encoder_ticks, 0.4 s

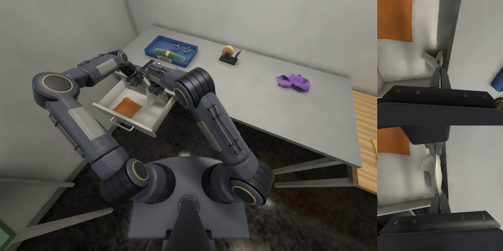R joints -47 72 -18 54 -10 51 -22, 579 175 886, 32 4 -95, 87 -41 27, 4. L joints 29 52 35 66 -35 60 -111, 626 276 886, 17 -27 -95, 87 -41 27, 2. Torso joints 493. Base. Head 0 63. Camera 37 2 1487, 45 0 -89, 0 -100 0
1515,2873,1844,2666,1932,2632,1802,4,2378,2643,2442,2802,1654,2731,786,2,493,0,0,2048,2047,2765

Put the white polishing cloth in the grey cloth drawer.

1466,2868,1841,2739,1932,2589,1853,0,2443,2600,2443,2911,1659,2674,775,0,493,0,0,2048,2047,2765
